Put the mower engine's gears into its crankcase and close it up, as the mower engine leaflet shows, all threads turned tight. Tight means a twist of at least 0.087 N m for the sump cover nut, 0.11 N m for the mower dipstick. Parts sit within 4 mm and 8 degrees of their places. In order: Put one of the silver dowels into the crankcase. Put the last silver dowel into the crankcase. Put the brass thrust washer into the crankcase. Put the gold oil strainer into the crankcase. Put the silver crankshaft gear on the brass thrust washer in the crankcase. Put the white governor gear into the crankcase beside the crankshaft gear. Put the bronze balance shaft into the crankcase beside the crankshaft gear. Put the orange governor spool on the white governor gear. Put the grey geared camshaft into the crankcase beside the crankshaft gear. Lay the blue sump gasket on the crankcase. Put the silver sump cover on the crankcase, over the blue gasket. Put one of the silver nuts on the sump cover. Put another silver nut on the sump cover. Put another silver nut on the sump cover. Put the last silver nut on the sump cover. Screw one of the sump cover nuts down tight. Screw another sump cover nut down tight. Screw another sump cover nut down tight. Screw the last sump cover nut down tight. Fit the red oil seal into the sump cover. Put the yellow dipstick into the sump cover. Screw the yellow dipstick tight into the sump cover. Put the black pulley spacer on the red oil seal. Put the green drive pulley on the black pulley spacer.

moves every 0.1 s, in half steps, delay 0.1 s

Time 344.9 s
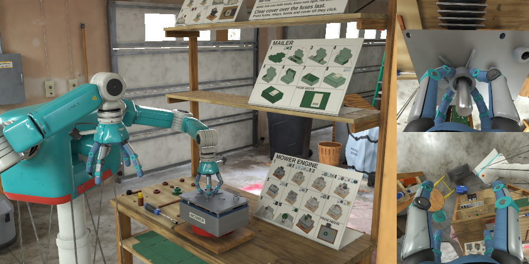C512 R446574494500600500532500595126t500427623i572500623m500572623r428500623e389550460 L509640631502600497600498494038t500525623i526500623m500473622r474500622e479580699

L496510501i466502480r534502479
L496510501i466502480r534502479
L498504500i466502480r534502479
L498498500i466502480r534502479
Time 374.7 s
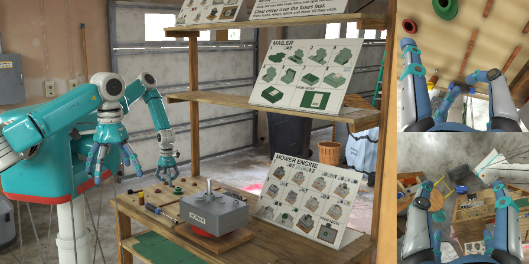C512 R445574494500600500532500595126t500427623i572500623m500572623r428500623e389550460 L460653705499600501599501515016t500515611i594500610m500485611r405500610e435542738

L435516560500578500500
L434520565500578500500
L430524567500576500500
L432540565500574500500
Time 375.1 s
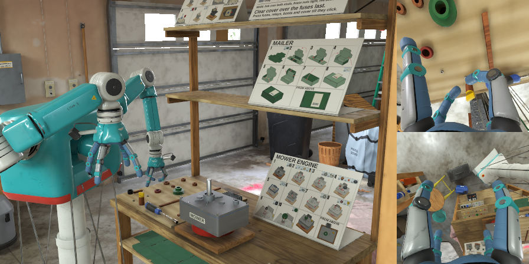C512 R445574494500600500532500595126t500427623i572500623m500572623r428500623e389550460 L445658719499600501590501457016t500515611i594500610m500485611r405500610e433535736

L442564557500568500500
L459572539500554500500
L478564521500532500500
L493542506500514500500
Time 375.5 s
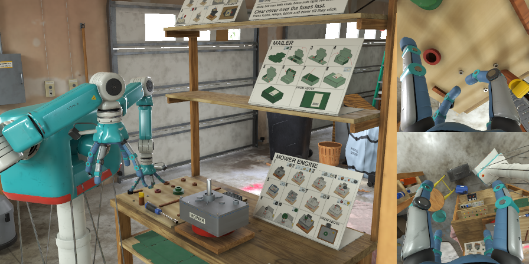C512 R445574494500600500532500595126t500427623i572500623m500572623r428500623e389550460 L434672729499600501562501421016t500515611i594500610m500485611r405500610e431545740

L500516500502506500500
hold
L500498500
hold
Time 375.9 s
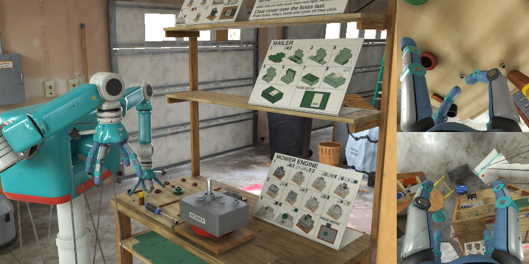C512 R445574494500600500532500595126t500427623i572500623m500572623r428500623e389550460 L434675729499600501558502419016t500515611i594500610m500485611r405500610e430551742

hold
L500512502500488500500t500502500m500498500
L498526502500480502500
L498530502500484502500
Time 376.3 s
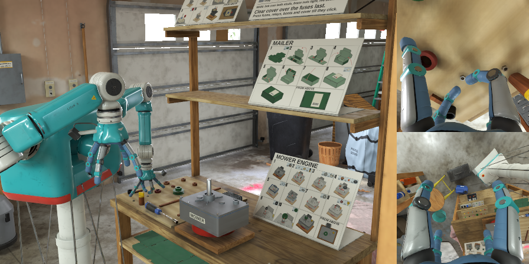C512 R445574494500600500532500595126t500427623i572500623m500572623r428500623e389550460 L434678730499600501563502422018t500516611i594500610m500485611r405500610e430552742

L498526502500492500500
L498514500
hold
hold
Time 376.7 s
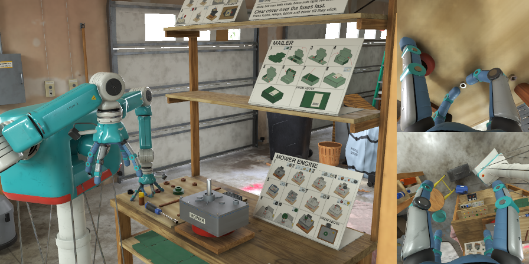C512 R445574494500600500532500595126t500427623i572500623m500572623r428500623e389550460 L433682730499600501567502426019t500516610i594500610m500484610r405500610e429557743

Lm500499501
Lt500497501i502500498m500503501
Lt500496501m500504501
hold
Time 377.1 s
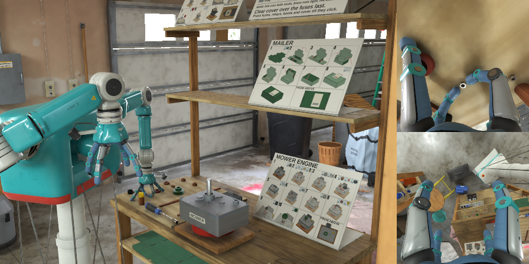C512 R445574494500600500532500595126t500427623i572500623m500572623r428500623e389550460 L433682730499600501567502426017t500515610i594500610m500485610r405500610e429557743

Lt500496501m500504501
Lt500496501m500504501
Lm500504501
Lm500502501
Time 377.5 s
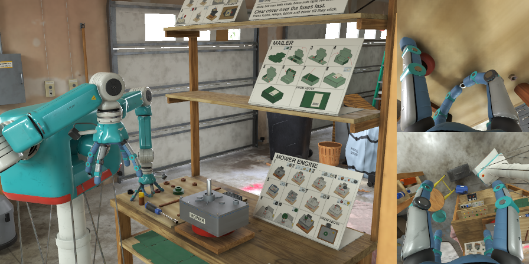C512 R445574494500600500532500595126t500427623i572500623m500572623r428500623e389550460 L433682730499600501567502426007t500510611i594500610m500489611r405500610e429557743

Lt500500499i502500499m500502498r499500499
L500500500t500498498i499500501m500504497r502500502
L500480500i496500503r505500504
L500454498500498500500t500497499i495500504m500505498r506500504
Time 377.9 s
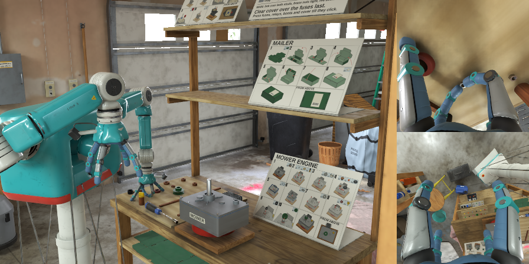C512 R445574494500600500532500595126t500427623i572500623m500572623r428500623e389550460 L433682730499600501567502426006t500510610i594500610m500490610r406500611e429557743

L508424490500490500500i495500504r505500504
L524408477500480500500i495500504r505500504
L550416453500466500500t500497498i495500504m500505497r506500504
L570432433500456500500t500496498i497500502r503500502
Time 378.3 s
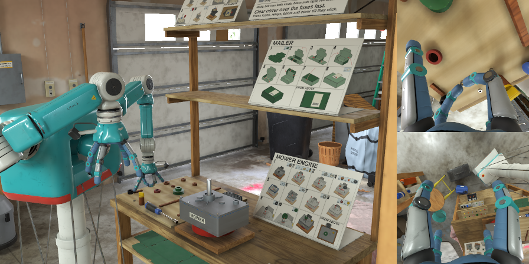C512 R445574494500600500532500595126t500427623i572500623m500572623r428500623e389550460 L438665726499600502575502434005t500509611i589500615m500491611r412500615e432543739

L578446425500450500500
L582452422500444500500r501500501
L582452420500438500500
L583452420500436500500
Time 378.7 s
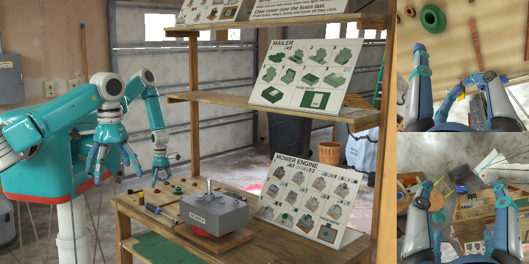C512 R445574494500600500532500595126t500427623i572500623m500572623r428500623e389550460 L456654710499600502595502469005t500509611i584500618m500491611r415500617e434537736

L584454421500432500500t500496497r499500499
L582454424500428500500
L582454424500426498500
L582454422500426498500e551586490
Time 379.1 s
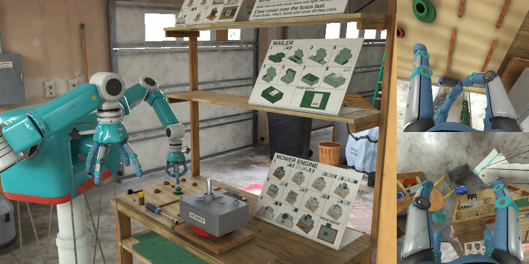C512 R445574494500600500532500595126t500427623i572500623m500572623r428500623e389550460 L475644693498600501598502521005t500509611i583500619m500491611r417500619e437547738

L582454422500424500500
L580456424502422500500
L578458425502422500500
L578458423500424498500
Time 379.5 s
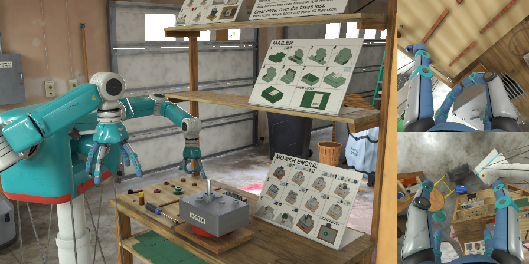C512 R445574494500600500532500595126t500427623i572500623m500572623r428500623e389550460 L493635676498600501570500571005t500509611i583500619m500491611r418500619e450566734

L580458420500424498500
L580458420502424500500
L581460418502424500500
L581462416500424498500
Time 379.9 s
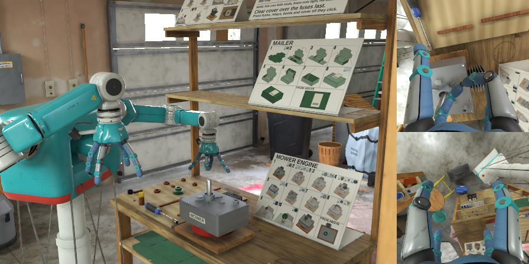C512 R445574494501600499532500595126t500427623i572500623m500572623r428500623e389550460 L512626658498600501520499598005t500509611i583500619m500491611r418500619e468577718

L578466414500426498500
L576470411500430498500
L574480405502434498500
L572494404502436498500
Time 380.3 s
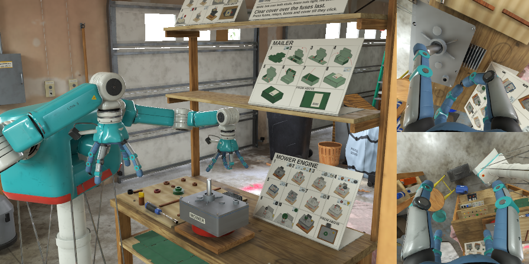C512 R445574494501600499532500595126t500427623i572500623m500572623r428500623e389550460 L530620639498600501465498594005t500509611i583500619m500491611r418500619e482578695

L563524409500442498500
L553556422500448498500
L535584450500454498500
L516594478499462496500
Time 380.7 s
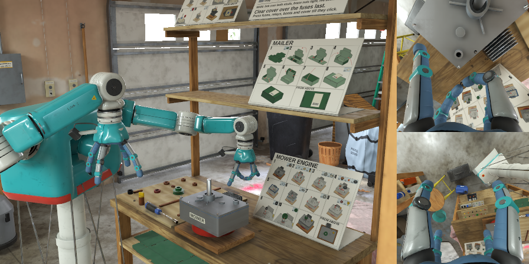C512 R446574494500600500532500595126t500427623i572500623m500572623r428500623e389550460 L543628620497600501430497571005t500509611i583500619m500491611r418500619e488577667

L505582497499474496500
L501558504500486498500
L498528502
L498508500
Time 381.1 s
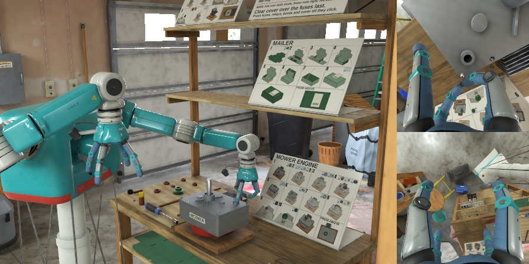C512 R445574494500600500532500595126t500427623i572500623m500572623r428500623e389550460 L544644619498600501419498558005t500509611i583500619m500491611r418500619e486583659

hold
hold
hold
hold
L496506499500500498500
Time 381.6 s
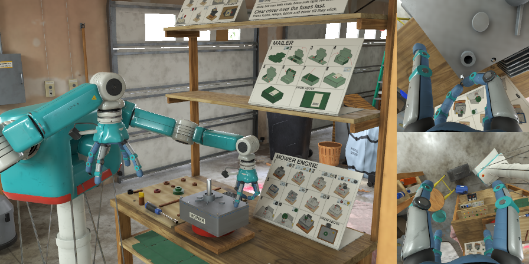C512 R445574494500600500532500595126t500427623i572500623m500572623r428500623e389550460 L545644619498600501419498558005t500509611i584500618m500491611r418500619e485584659

L496514499
L496512501500500498500
L498504500
L498502500
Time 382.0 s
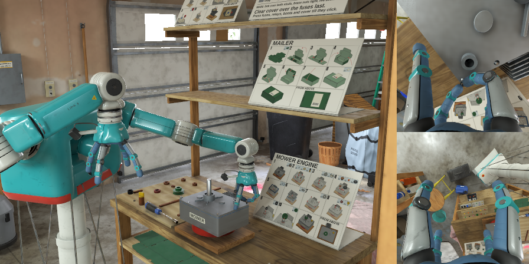C512 R446574494500600500532500595126t500427623i572500623m500572623r428500623e389550460 L544647619500600501419499558005t500509611i584500618m500491611r418500619e485586659

L498502500
L498502500
L498502500
hold
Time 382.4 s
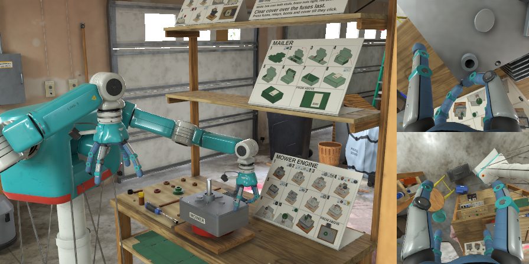C512 R445574494500600500532500595126t500427623i572500623m500572623r428500623e389550460 L544648619500600501419499558005t500509611i584500618m500490611r418500619e485586659

hold
Lt500497498m500504498
Lt500499499i501500500m500501499r499500499
Lt500501500m500499500r499500500
Lt500502500m500498500
Lt500504500m500496500
Lt500505500i499500501m500495500
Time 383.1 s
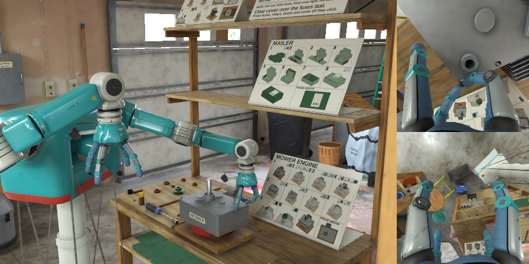C512 R445574494500600500532500595126t500427623i572500623m500572623r428500623e389550460 L544648619500600501419499558007t500510611i584500618m500489611r418500619e485586659

Lt500504500i501500499m500497500r497500498
Li507500495r492500495
L498490500i506500496r492500494
L498464500i511500492r493500495
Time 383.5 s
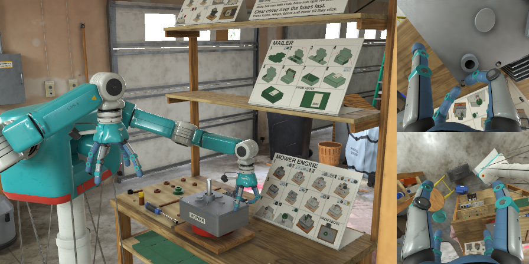C512 R445574494500600500532500595126t500427623i572500623m500572623r428500623e389550460 L544648619499600501419499558015t500514611i586500617m500486611r413500616e485586659

L498434502500502500500i507500494
L495406505500506500500i506500495e514460528
L488390511500510500500i503500497r497500497e514454538
L473396536500514500500i503500497r496500497e509466565
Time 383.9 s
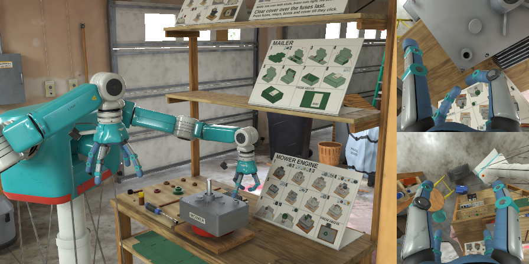C512 R446574494500600500532500595126t500427623i572500623m500572623r428500623e389550460 L544633619500600501421499561015t500514611i593500612m500486611r409500613e487581663

L456416562500516500500i503500497
L440452584500518502500i502500498r494500495
L430482596500520502500r497500497
L426506599500522502500r497500497
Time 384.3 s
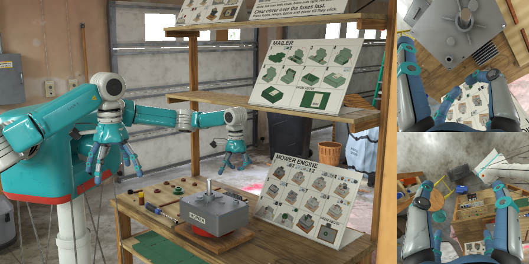C512 R445574494500600500532500595126t500427623i572500623m500572623r428500623e389550460 L533618633500600501429499571015t500514611i596500609m500486611r406500610e486577682

L424520599500524502500
L426530595500524502500
L425538591500524502500
L424544589500524502500
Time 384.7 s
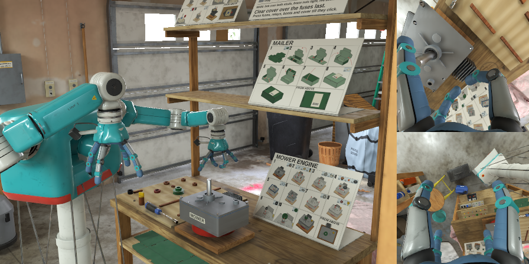C512 R445574494500600500532500595126t500427623i572500623m500572623r428500623e389550460 L517623654500600501443499582015t500514611i596500609m500486611r404500609e475580707

L426548587500526502500
L425552583500526500500
L425552581500526500500
L422550575500526502500e423450565
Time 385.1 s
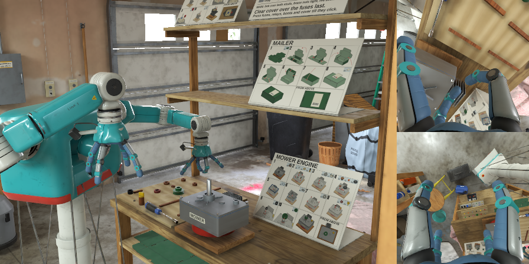C512 R445574494500600500532500595126t500427623i572500623m500572623r428500623e389550460 L500634672500600501460499592015t500514611i596500609m500486611r404500608e458577727

L416550570500524502500e431438551
L410550568500524502500
L405548564500524500500
L401544557498524500500
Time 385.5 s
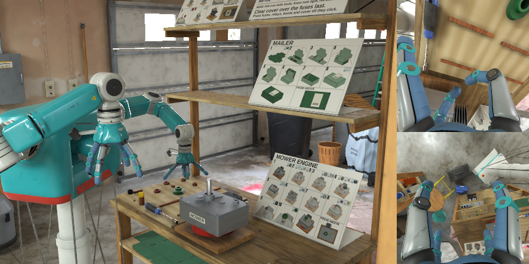C512 R445574494500600500532500595126t500427623i572500623m500572623r428500623e389550460 L481646688500600501478499598015t500514611i596500609m500486611r404500608e442565738

L398542552498522500500
L396540548500520500500
L393538545500520502500
L394536540500518502500
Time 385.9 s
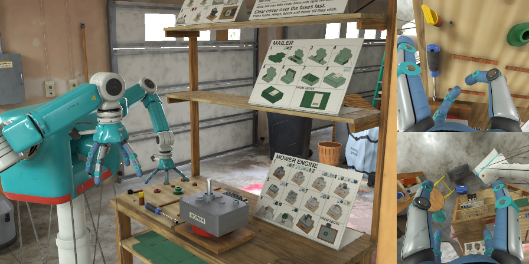C512 R445574494500600500532500595126t500427623i572500623m500572623r428500623e389550460 L458655698500600501494499600015t500514611i596500609m500486611r404500608e435548740

L398540539500516500500
L415556534500514500500
L440570525500510500500
L468568513
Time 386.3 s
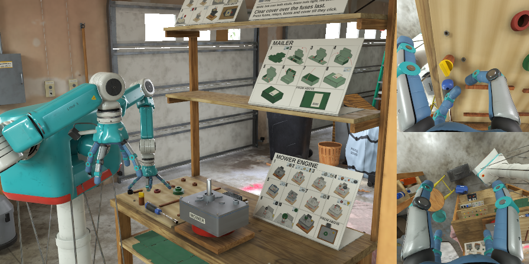C512 R445574494500600500532500595126t500427623i572500623m500572623r428500623e389550460 L438666706499600501506499600015t500514611i596500609m500486611r404500608e432548741

L489554504500502500500
L500528500
L500506500
hold
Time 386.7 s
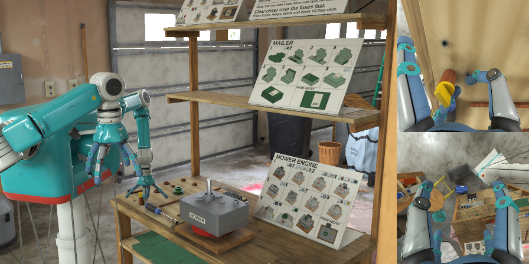C512 R445574494500600500532500595126t500427623i572500623m500572623r428500623e389550460 L435676707499600501508499600015t500514611i596500609m500486611r404500608e426561744

hold
hold
hold
L504510509500496500500t500502500m500497500
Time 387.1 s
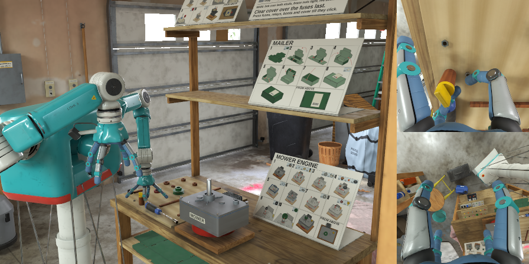C512 R445574494500600500532500595126t500427623i572500623m500572623r428500623e389550460 L435676707499600501508499600015t500514611i596500609m500486611r404500608e426561744

L506522517502492500500
L505528515
L502524508500496500500
L500514502
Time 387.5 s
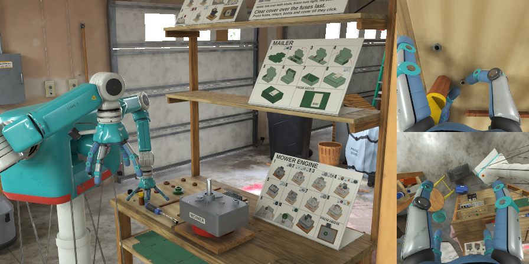C512 R445574494500600500532500595126t500427623i572500623m500572623r428500623e389550460 L436681710499600501504499600019t500516611i596500609m500483611r404500608e425565745

hold
Lt500501501m500500501
hold
Lt500497501m500503501
Lt500496501m500504501
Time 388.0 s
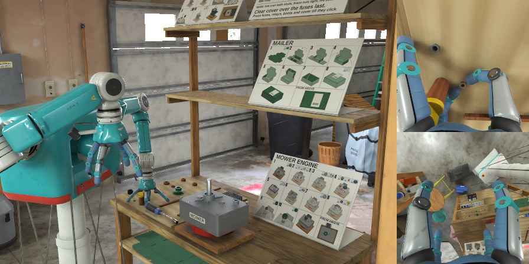C512 R445574494500600500532500595126t500427623i572500623m500572623r428500623e389550460 L436682710499600501503499600019t500516610i596500609m500484610r404500608e425567745

hold
Lt500496501m500504501
Lt500496501m500504501
Lt500496501m500504501
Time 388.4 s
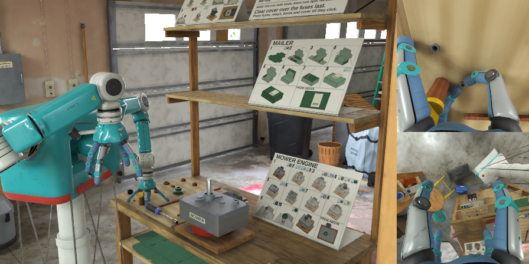C512 R445574494500600500532500595126t500427623i572500623m500572623r428500623e389550460 L436682710499600501503499600010t500511611i596500609m500488611r404500608e425567745

Lt500499500m500500501
Lt500499499i499500501m500503498r501500501
L498498502t500498497i496500503m500505496r504500504
L498480500t500498498i495500504r505500504
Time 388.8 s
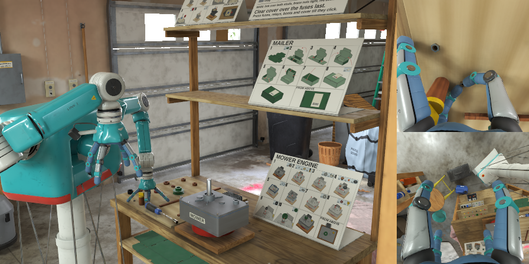C512 R445574494500600500532500595126t500427623i572500623m500572623r428500623e389550460 L436682709499600501503499600007t500510611i596500609m500489611r404500609e425567745

L502454498t500497498i495500504m500505497r505500504
L511424492i495500504m500504498r505500504
L523408481500498500500i495500504r505500504
L546410464500494500500i494500504r506500504
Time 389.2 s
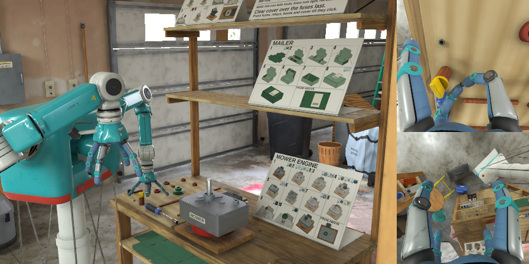C512 R445574494500600500532500595126t500427623i572500623m500572623r428500623e389550460 L438670708499600501503499600005t500509610i590500613m500490610r410500613e428557743

L570422451500494500500i494500504r506500504
L584438442500494500500i494500504
L589452437500492500500i494500503r504500503
L590458432500492500500
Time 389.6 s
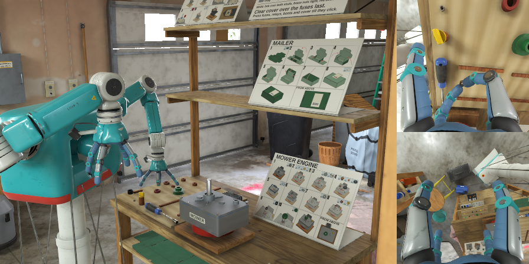C512 R445574494500600500532500595126t500427623i572500623m500572623r428500623e389550460 L454655697500600502498498600005t500509610i584500618m500490610r416500617e434545739

L589458429500492500500
L582454422500490500500i498500501m500505497r499500499
L575450417500490500500
L563448411500490498500
